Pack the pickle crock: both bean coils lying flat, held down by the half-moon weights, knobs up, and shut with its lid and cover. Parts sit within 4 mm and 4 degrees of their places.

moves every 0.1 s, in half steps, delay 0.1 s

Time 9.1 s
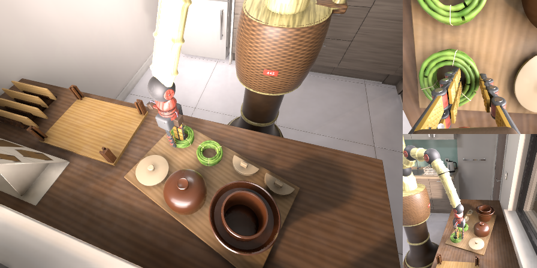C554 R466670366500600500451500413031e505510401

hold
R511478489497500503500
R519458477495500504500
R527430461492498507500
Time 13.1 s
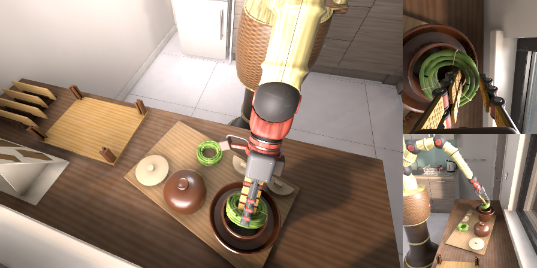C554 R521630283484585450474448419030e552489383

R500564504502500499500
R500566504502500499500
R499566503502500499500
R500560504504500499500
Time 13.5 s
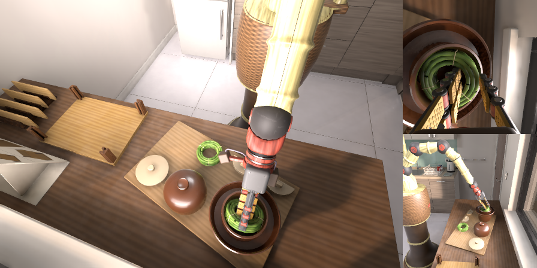C554 R521646283485586452474449418030e550501377

R497552503506500498500
R498542501509500496500
R498536501513500495500
R497528499516500496500
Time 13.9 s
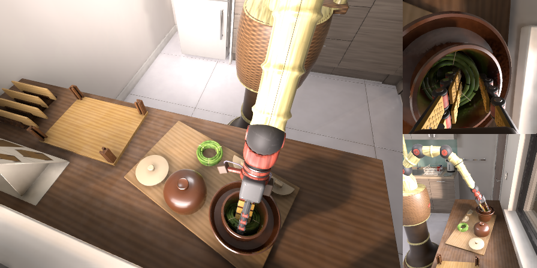C554 R521655282486589456473454415030e549508374

R498522501514500497500
R498518501511500496500
R499514503511500496510
R499506503
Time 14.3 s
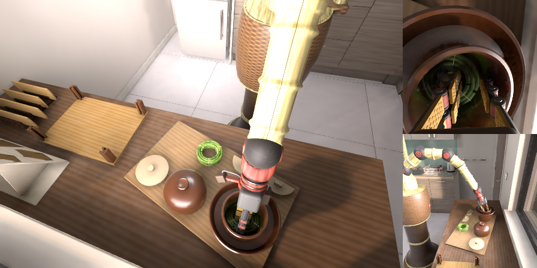C554 R521661282489593465472464411030e549514371

hold
hold
hold
hold
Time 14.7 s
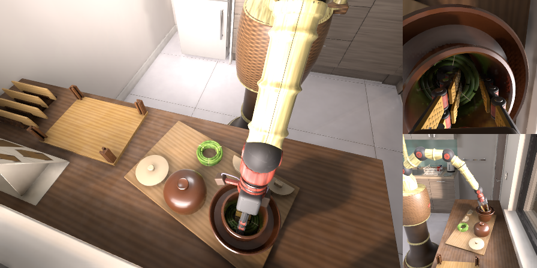C554 R521661282489594468472466410033e548515370

hold
hold
hold
hold
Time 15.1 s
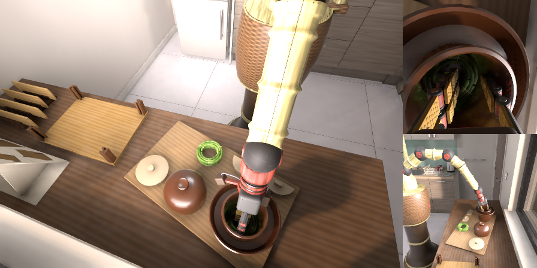C554 R521661282490594467472466410040e548515370

hold
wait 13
R501476508
R503454514500500500512
R503430514502500499500
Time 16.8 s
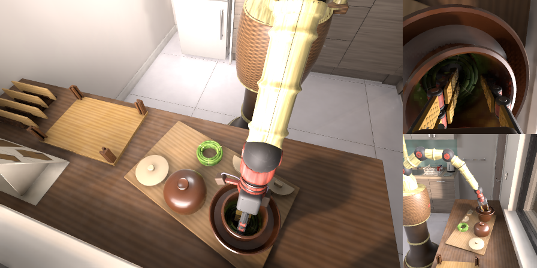C554 R521660282490594467472466410040e548514370

R501420514506500498500
R498404516509500496500
R491402525513502495500
R474426554515506494500
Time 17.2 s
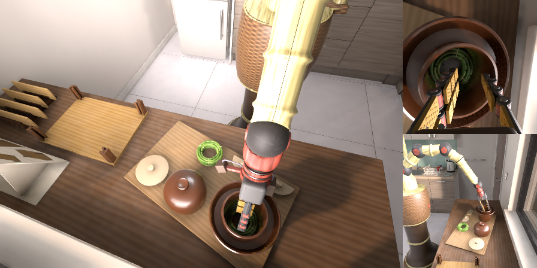C554 R521645285490595470471469410044e550502375

R461464585515510494500
R451496604513512495500
R450508606513514495500
R451514608513514495500
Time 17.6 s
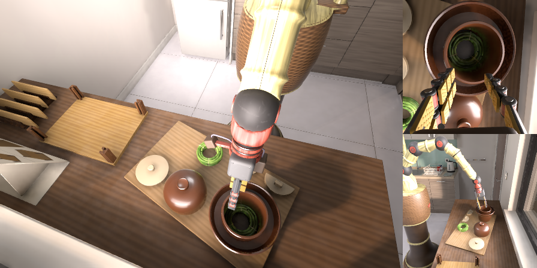C554 R515635299492597479465478409052e546491382

R451514604511514496500
R454520605513516495500
R456526604513516495500
R457540597513516495500
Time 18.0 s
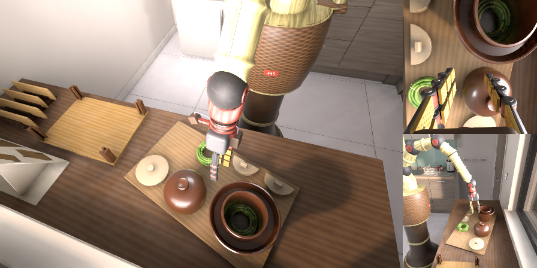C554 R505639321494599488455486412052e539488388

R460554589513514495500
R467564578513512495500
R473564562509510494500
R483554543507508497500
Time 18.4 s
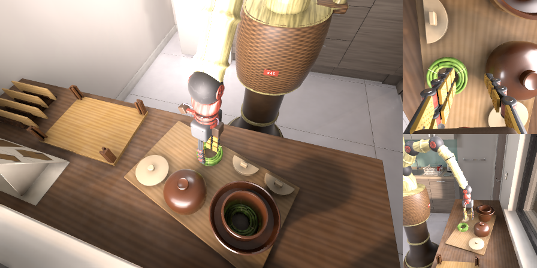C554 R496651340498600497445497416052e528496391

R491538527504506499500
R498516512
R502502506
R503496501
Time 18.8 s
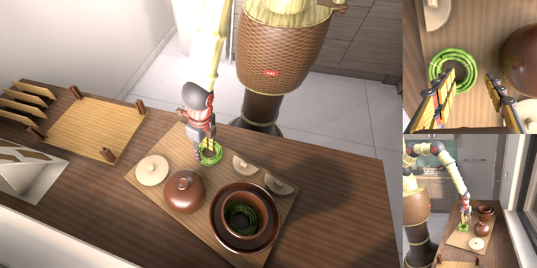C554 R494659345500600500442500418052e525500390

hold
hold
hold
R503496501
R504496500
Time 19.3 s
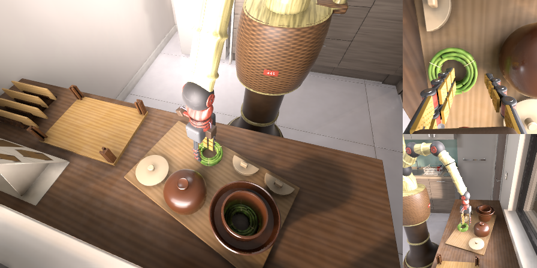C554 R494659345500600500442500418052e525500390

hold
hold
hold
R501514502
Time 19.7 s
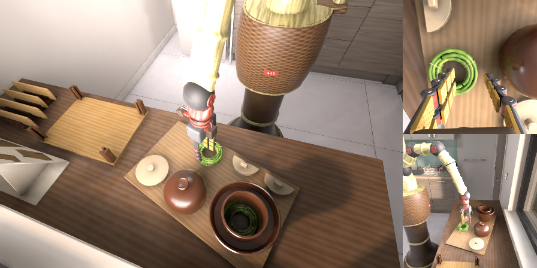C554 R494659345500600500442500418052e525499390

R501530502502500499500
R501538504
R500534500
R501530504
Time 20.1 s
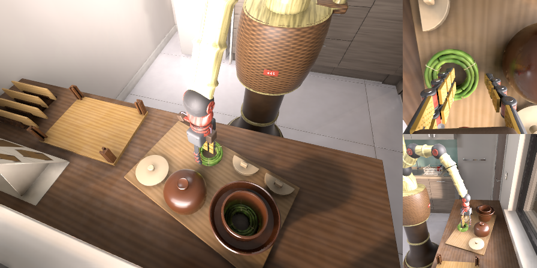C554 R494665345500600501442501418052e524504388

R501524504
R501512504
hold
R503496501
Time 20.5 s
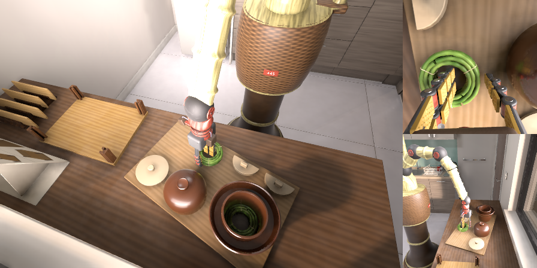C554 R494670345500600501442501418052e523509387

R503496501498500501460
R503496501500500500460
R503496501500500500460
hold
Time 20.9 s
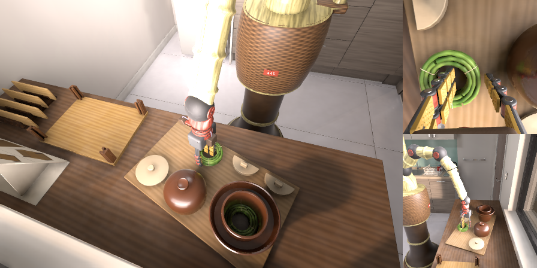C554 R494670345500600500442500418052e523509387

hold
R501498502500500500460
R501498502500500500460
R501496502500500500463
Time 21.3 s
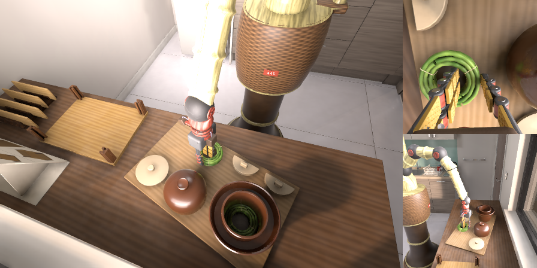C554 R494670345500600500442500418034e523509387

hold
hold
hold
hold
hold
